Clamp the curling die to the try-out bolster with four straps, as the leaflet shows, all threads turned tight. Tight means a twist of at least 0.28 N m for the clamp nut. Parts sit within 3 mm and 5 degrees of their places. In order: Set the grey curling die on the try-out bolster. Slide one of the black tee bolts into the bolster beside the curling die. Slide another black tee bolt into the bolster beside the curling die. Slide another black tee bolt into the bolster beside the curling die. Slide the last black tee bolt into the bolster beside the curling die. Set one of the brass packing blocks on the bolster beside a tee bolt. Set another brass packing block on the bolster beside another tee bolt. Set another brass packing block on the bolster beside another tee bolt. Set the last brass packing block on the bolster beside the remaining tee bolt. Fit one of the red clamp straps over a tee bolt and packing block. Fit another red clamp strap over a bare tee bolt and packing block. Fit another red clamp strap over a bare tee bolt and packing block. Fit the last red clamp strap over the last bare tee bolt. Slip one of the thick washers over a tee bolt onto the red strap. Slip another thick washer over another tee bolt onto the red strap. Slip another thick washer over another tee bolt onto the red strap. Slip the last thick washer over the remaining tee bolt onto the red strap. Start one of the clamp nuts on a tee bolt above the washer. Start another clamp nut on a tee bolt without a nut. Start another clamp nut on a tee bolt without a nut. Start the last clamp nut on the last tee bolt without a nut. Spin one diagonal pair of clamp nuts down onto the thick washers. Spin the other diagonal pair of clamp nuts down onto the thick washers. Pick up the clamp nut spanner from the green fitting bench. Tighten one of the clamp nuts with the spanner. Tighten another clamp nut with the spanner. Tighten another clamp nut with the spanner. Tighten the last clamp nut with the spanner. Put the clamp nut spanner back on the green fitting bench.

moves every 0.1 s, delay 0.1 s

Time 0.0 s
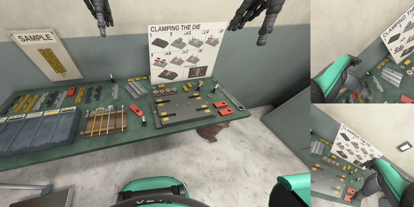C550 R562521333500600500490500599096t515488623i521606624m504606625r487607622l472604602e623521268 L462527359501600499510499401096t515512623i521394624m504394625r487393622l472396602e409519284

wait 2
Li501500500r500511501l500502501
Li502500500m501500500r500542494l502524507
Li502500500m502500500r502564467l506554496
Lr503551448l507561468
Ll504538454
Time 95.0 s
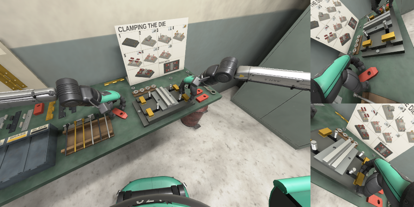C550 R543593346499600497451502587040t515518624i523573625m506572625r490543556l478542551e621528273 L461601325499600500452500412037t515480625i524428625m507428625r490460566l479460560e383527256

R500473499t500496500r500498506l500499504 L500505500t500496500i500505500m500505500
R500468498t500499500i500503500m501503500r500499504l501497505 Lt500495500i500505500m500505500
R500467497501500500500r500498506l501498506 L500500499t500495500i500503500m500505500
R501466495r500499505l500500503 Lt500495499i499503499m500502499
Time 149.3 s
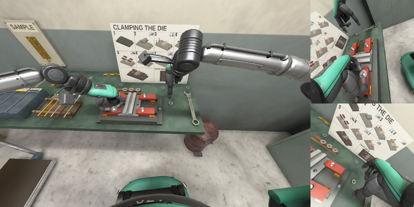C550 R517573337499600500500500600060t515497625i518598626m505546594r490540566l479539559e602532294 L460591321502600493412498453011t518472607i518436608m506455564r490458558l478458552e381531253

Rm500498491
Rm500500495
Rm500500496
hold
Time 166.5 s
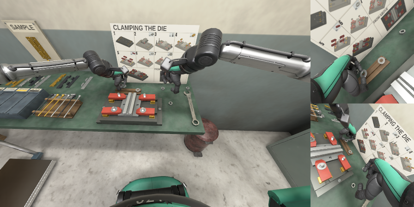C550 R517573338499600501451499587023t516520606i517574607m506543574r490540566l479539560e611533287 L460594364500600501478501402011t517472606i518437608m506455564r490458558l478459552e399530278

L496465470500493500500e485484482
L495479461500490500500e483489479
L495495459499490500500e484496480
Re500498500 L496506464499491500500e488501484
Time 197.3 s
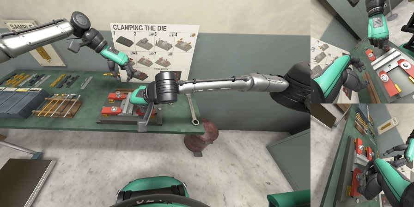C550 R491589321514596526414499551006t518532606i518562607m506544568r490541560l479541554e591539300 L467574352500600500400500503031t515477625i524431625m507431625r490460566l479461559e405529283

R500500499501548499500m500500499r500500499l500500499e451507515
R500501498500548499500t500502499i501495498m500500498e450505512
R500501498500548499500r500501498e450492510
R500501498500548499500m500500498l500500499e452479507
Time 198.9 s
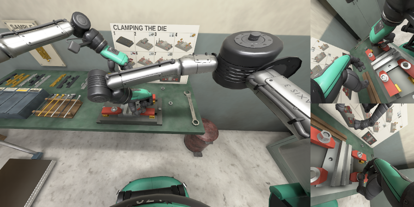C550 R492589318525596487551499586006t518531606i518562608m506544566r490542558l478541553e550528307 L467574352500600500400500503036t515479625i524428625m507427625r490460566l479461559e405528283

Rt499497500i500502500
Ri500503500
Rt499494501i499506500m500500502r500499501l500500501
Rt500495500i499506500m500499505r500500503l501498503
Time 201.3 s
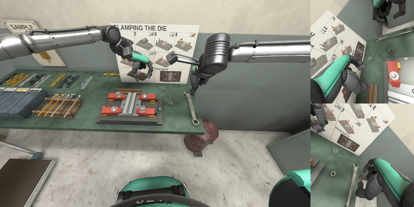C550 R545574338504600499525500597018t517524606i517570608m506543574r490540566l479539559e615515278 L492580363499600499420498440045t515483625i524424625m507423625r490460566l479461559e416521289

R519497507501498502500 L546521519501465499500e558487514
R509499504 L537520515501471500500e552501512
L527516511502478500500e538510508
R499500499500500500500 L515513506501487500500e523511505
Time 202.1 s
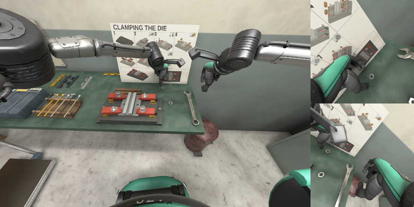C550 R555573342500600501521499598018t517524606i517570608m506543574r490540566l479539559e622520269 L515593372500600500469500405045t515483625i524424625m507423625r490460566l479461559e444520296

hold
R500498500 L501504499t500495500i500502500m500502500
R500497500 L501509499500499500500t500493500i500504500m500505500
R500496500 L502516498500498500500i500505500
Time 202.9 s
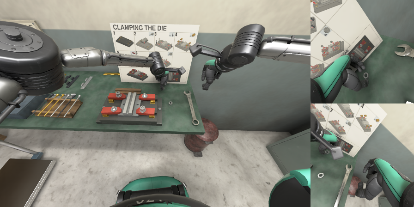C550 R555571342500600501521499598018t517524606i517570608m506543574r490540566l479539559e622519269 L517602371500600500472500404029t515474625i524430625m507431625r490460566l479461559e445525297

R499499500 L500505500t500495500i500504500m500505500
Lt500495500i500504500m500505500
L500501499t500495499i500504500m500505500
Lt500494499i500504500m500505500
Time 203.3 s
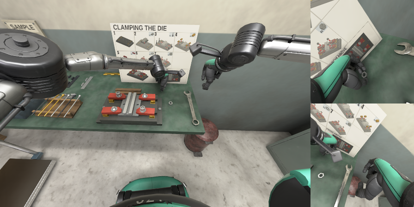C550 R555571342500600501521499598018t517524606i517570608m506543574r490540566l479539559e622519269 L517604371500600500473500404019t515470625i524435625m507437625r490460566l479461559e446527297

Li500504500m500505500
Lt501500500i500504500m500499500
Lt501497499i499501499m500501499
L500499500t501491498i499503499m500503498r500500499l500500499
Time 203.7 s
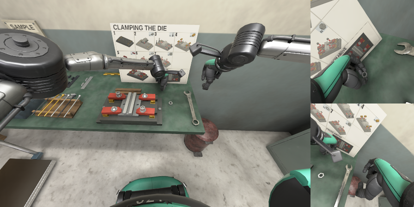C550 R555571342500600501521499598018t517524606i517570608m506543574r490540566l479539559e622519269 L517604371500600500473500404014t515469625i524438626m507440625r490460566l479461559e446527297

L500497500t501486495i498505498m499507497r500500497l500500497
L498490498t501486496l501500497
L494483495500501500500i499508498r500500497
R500499499 L485475488500502500500r500500497l501499498
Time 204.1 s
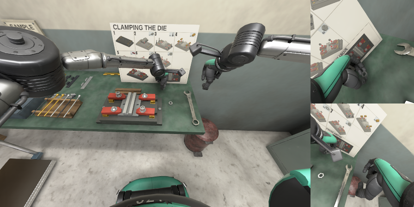C550 R555571342500600501521499598018t517524606i517570608m506543574r490540566l479539559e622519269 L516601370500600500473500404011t515466624i523437625m506442624r491460563l479461556e445526297

L476472480500503500500l500500498
L467472472500504500500r499500497l500500498e455472486
L460475467500505500500i498508497r499500497l500500498
L455479463499506500500
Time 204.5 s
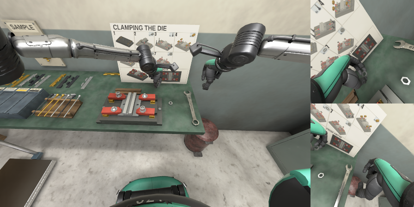C550 R555571342499600501521499598018t517524606i517570608m506543574r490540566l479539559e622519269 L505590361500600501468501405010t514465624i524438625m506442624r490460560l479460554e431518294

L453484461499507501500r500499498l500499498
L453486460499507501500e446490465
L453487460499507500500e450491460
L453486460499507500500m500504499r500499499l500499499
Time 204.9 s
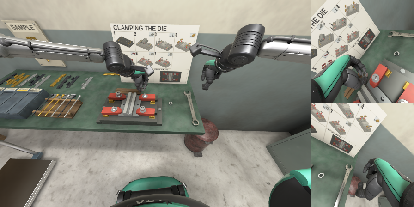C550 R555571342499600501521499598018t517524606i517570608m506543574r490540566l479539559e622520269 L486584346499600501460501409010t514466624i524438625m506442624r490459558l478459552e408512282

L453488460499506500500
L454490462499506501500
L458496464499506501500r500499499
L466502471499505500500e475514458
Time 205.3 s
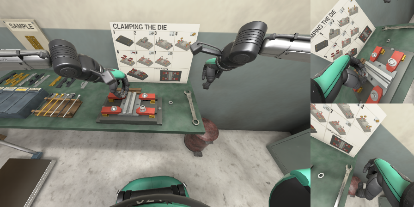C550 R555570341499600501521499598018t517524606i517570608m506543574r490540566l479539559e622519269 L467578330499600501452501412010t514466624i524438625m506442625r490458557l478458551e389512261

L475506479499504500500e483513468
L485507488
L493507494
L498504499
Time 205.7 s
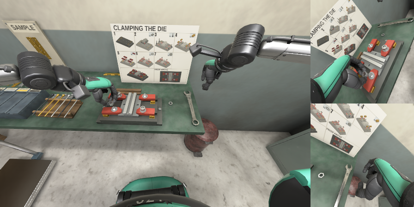C550 R555571342500600501521499598018t517524606i517570608m506543574r490540566l479539559e622519270 L457581322499600501448500415010t514466624i524438625m506442625r490458556l478458551e380519247

hold
hold
hold
L501500498
L503501497
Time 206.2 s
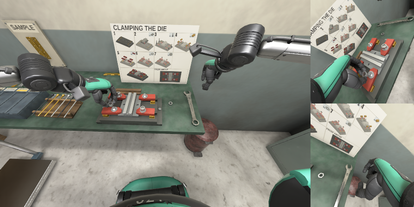C550 R555571342500600501521499598018t517524606i517570608m506543574r490540566l479539559e622519269 L457582322499600500448500415010t514466624i524438625m506442625r490458556l478458551e380520247

L505503496
L505503495501500500500
L503504496
L501505498
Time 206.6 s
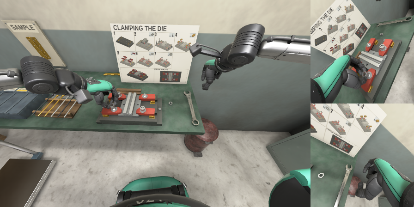C550 R555571342500600501521499598018t517524606i517570608m506543574r490540566l479539559e622519269 L459583320499600501448500415010t514466624i524438625m506442625r490458556l478458551e380520247

L500506500500502500500e499507501
L500505500500505500500e499507500
L500504500500515500500e499506499
L500502501500525500500
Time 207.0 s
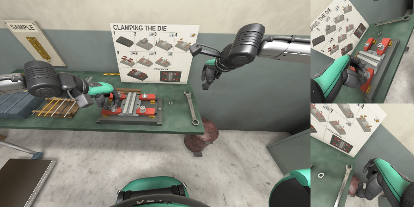C550 R555571342500600501521499598018t517524606i517570608m506543574r490540566l479539559e622519269 L459585320499600501445500416010t514466624i524438625m506442625r490458556l478458551e380522247

L499501501500533500500
Re500499500 L500501501500538500500e502512510
L500501501499542500500
L500501501499546500500
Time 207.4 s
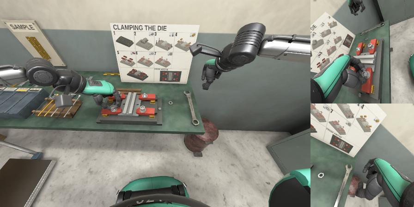C550 R555571342500600501521499598018t517524606i517570608m506543574r490540566l479539559e622519269 L459585320499600501415500448010t514466624i524438625m506443624r490458556l478458551e380524249

L500501501500548500500
L501501501500549500500
L501501500500549500500
L501501500499549500500e527503539
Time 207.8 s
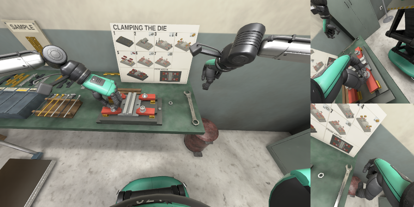C550 R555571342500600501521499598018t517524606i517570608m506543574r490540566l479539559e622519269 L460585321500600501401500513010t515466624i524438625m506443624r490458556l478458551e385527261

L501501500500548501500
L501501500500546501500e529498532
L501501500500538501500
L501500500500527501500
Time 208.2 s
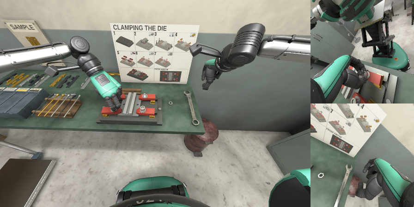C550 R555571342500600501521499598018t517524606i517570608m506543574r490540566l479539559e622519269 L460585321501600500431501573010t514466624i524438625m506443624r490458556l478458551e396528275

L500500500500515501500
L499500500500506501500
hold
hold
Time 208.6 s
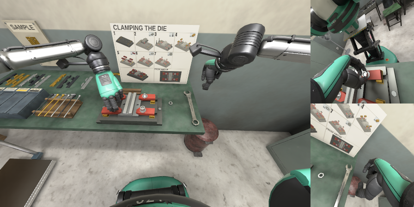C550 R555571342500600501521499598018t517524606i517570608m506543574r490540566l479539559e622519269 L460585321501600499453501588010t515466624i524438625m506443624r490458556l478458551e401528280

Ri499500500
Rt501498504i499504506m500500505
Rt501488514i500516515m499503523
Rt500475517i503528516m498525543
Rt500470512i506526510m500557544
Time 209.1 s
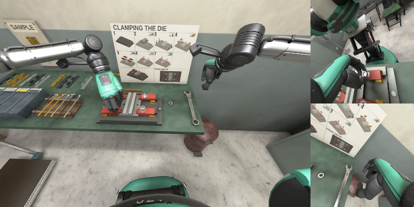C550 R555571342500600501521499598024t518520612i516576616m506543582r490540566l479539559e622519269 L460585321500600499453501588010t514466624i524438625m506443624r490458556l478458551e401528280

Rt500477504i506518502m501559527
Rt498489499i505508499m502536507
Rt498495498i502503499m501515499
Rt498498499
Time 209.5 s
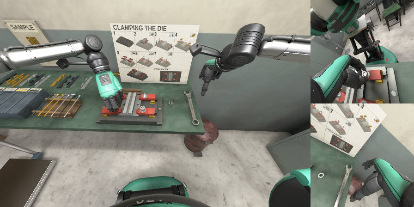C550 R555571342500600501521499598096t517490624i523605625m506602626r490540566l479539559e622519269 L460585321500600499453501588010t514466624i524438625m506443624r490458556l478458551e401528280

R500499500t499505501i500497501m500497500 Lt500492498i499506498m500503499
R499496500t499511501i500491501m500489500 Lt500498500i500502500m500501500
R497494500500499500500t500516501i500486501m500488500 Lt500501500i500499500m500499500
R490497500500495500500t500513500i500488500m500488500 Lt500501500i500498500m500498500
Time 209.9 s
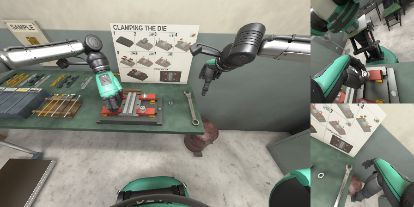C550 R555570342500600501521499598092t515494624i524602625m506601625r490540566l479539559e622519269 L460585321500600499453501588011t514467624i524438625m506443625r490458556l478458551e401528280

R481504501500491500500t500512500i500489500m500488500 L500499500t500502500i500498500m500498500
R470516502500487500500t500513500i500489500m500488500 L500495500t500502500i500498500m500497500
R461527502500483500500t500508500i500489500m500488500 L500490500t500506500i500494500m500491500r500501502l500501501
R456534502500481500500t500505500i500495500m500495500 L500483500t501507500m500491500r500501504l501502503
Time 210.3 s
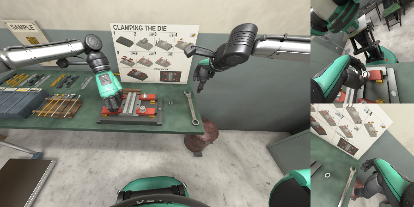C550 R547572342500600501509499600059t515511624i523585626m506585625r490540566l479539559e619518273 L460585321500600499453501588016t514469624i524435625m506440625r490458556l478458551e401528280

R457536502500482500500t500503500i500495500m500496500 L500478500i500497500l501502506e500489499
R465533502500485500500i500499500e481503523 L500476500r500501506l500500504
R475527501500488501500t500508499i500496499m500496499r500500498l500501498e486503516 L500478499m501499500l500500502
R486517501501493501500t500501500i500498500m500499500r499500500l500501500 L500483500t500501500r500501505l500500502
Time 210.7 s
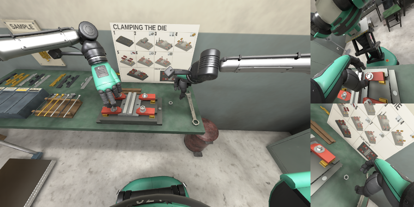C550 R530586343501600500484500599046t515516624i523578626m506578625r490540566l479539559e611519284 L460576321500600499453501588029t515475624i524430625m506431625r490459561l479460556e401524279

R494511499t500499500i500499500r500500501 L500490499r500500502
R498504500r500500501 Lr500500502
Ll500500501
L500500500l500500501
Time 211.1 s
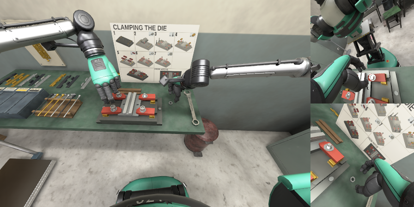C550 R526592343500600501478499598044t515518624i523576625m506577625r490540566l478540559e609520287 L460571321500600499453501588030t515476624i524431625m507431625r490460565l478460558e401522279

hold
R500500500t500503500i500497500m500497500 L500499500
R499504500t500505500i500495500m500495500 L500496500l501501501
R497509499500501500500i500495500m500495500 L497492498
R496515499500503500500t500504500i500495500m500495500 L489492495
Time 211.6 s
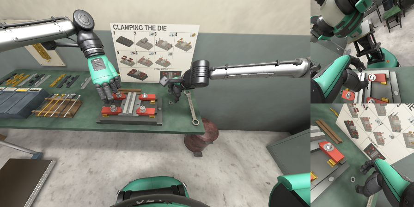C550 R526592343500600501478499598040t515519624i523574625m506574625r490540566l478540559e609521287 L460571321500600499453501588030t515476624i524431625m507431625r490460566l478461559e401522279

R495519499500503500500t500504500i500495500m500495500 L479494491
R495520498500503500500t500504500i500495500m500495500 L466501485
R497517499t500504500i500495500m500495500 L457507481e473503471
R498511499t500504500i500495500m500495500 L455511480500500500500
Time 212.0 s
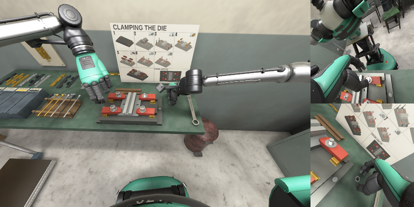C550 R524600342500600500482499598028t515524624i523568625m506568625r490540566l478540559e606524290 L452569317500600500453500588030t515476624i524431625m507431625r490460566l479461560e395522274

R499506499t500504500i500495500m500495500 L460511482
Rt500504500i500495500m500495500 L472509487
R501502500t500505500i500495500m500495500 L483505493500500501500
Rt500505500i500495500m500495500 L493502498
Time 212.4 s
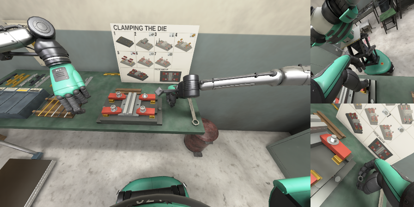C550 R524603343500600501483499598019t515528624i523562626m506562625r490540566l478540559e605525292 L436573310501600500453500588030t515476624i524431625m507431625r490460566l479461560e387525262

Rt500506500i500494500m500495500
Rt500503499i500497499m500499499
Rt501509497m500497498r500500499
R501502500t501514496i499496498m500495497r500500497l501500498
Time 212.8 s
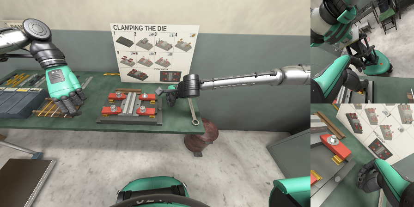C550 R524603343499600501483499598014t515528625i524557626m506558626r490540566l478540559e605525291 L434574309500600500453500588030t515476624i524431625m507431625r490460566l479461560e386525261

R501499500t502518495i499494498m500493497
R500492501500499500500r500500497l501500497
R496484501500497500500t501515496r500500497
R489473500501491500500t500510497i499496498m500494497r500500497l500500498e499485498
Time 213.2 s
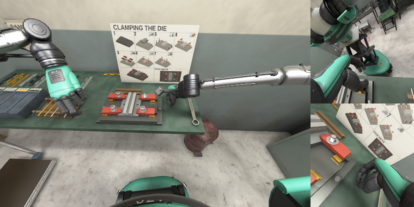C550 R524602342500600500482500598012t516531624i524557625m506559625r490540563l479540557e605525291 L434574309500600500453500588030t515476624i524431625m507431625r490460566l479461560e386525261

R480466500500484500500r500500497l500500498
R468462501500475500500r500500497l500501498
R459464501500468500500l500501498
R453470501500464500500i499497499r500501498l500501498
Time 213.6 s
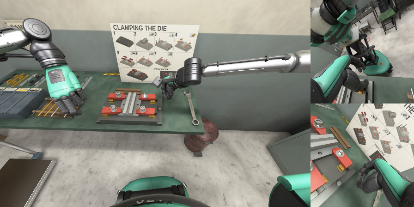C550 R516589343500600501461499592012t516531624i524557625m507559625r490540560l479540554e604518291 L434574309500600500453500588030t515476624i524431625m507431625r490460566l479461560e386525261

R452478502500463500500t500512497i499496499r500501498l500501498
R459488502500468501500t500513496i499495499m499493497l500501498e476498515
R470497501500476501500t500514496i498494498m499492497r499501499
R483503500500486501500
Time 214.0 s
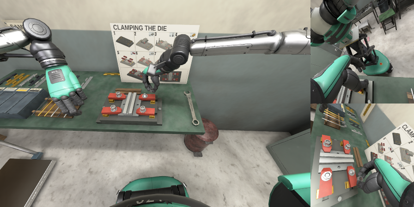C550 R497579343500600501422500562012t516531624i524557625m507559625r490541557l478541552e594515297 L434574309500600500453500588030t515476624i524431625m507431625r490460566l479461560e386525261

R493505500500494501500r500502499
R499504500t499512497i499495499m500493497
Rt499510498i500496499m500494498
hold
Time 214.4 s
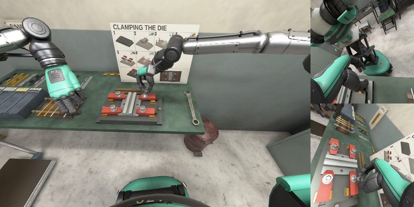C550 R492580343499600501414499551012t516531624i523557625m506559625r490542556l478542551e591517299 L434574309500600500453500588030t515476624i524431625m507431625r490460566l479461560e386525261

Rm499494497
Rt500510497i499497499
R499500498
R497501496
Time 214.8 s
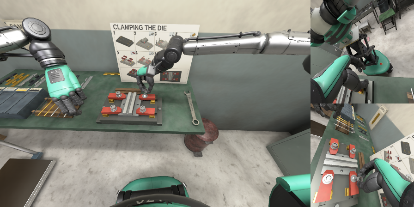C550 R492581343499600501414499551012t515531625i524556625m506559625r490543556l478542551e591517299 L434574309500600500453500588030t515476624i524431625m507431625r490460566l479461560e386525261

R495501495501500499500
R495502494
R496503495
R498505497
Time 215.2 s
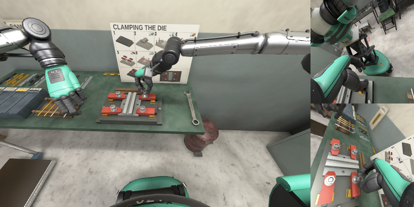C550 R491581341500600502414499551012t515531624i524557625m506559625r490543556l478542551e590517299 L434574309500600500453500588030t515476624i524431625m507431625r490460566l479461560e386525261

R499506499
R500506499500501500500
R500504500500506500500
R501503500500514500500
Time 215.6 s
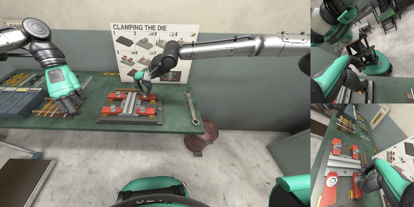C550 R490584340500600502414499552012t515531624i524557625m506559625r490543556l478542551e589517300 L434574309500600500453500588030t515476624i524431625m507431625r490460566l479461560e386525261

R501501500500526500500
R500501500500535500500e485488503
R500501501500541500500t500512496i499496498m500492497
R500501501500544500500t500513496i499495498
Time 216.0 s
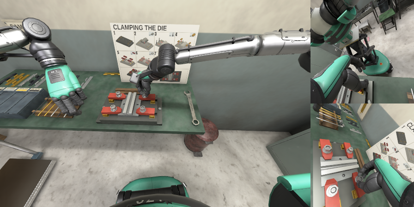C550 R490584341500600501436499577012t515531624i524557625m506559625r490543556l478542551e586514300 L434574309500600500453500588030t515476624i524431625m507431625r490460566l479461560e386525261

R500501500500546500500t500514496e466495510
R500501500500546500500m500491496
R500501500500545499500e458498508
R500501500499545499500
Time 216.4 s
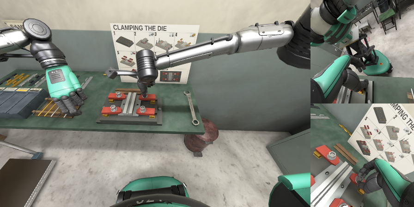C550 R490585341500600501495499600011t514531624i524556625m506559625r490543556l478542551e574512304 L434574309500600500453500588030t515476624i524431625m507431625r490460566l479461560e386525261

R500501500499545500500e459505505
R500501500500545500500
R500501500500543499500
R500501499499539500500e468511501
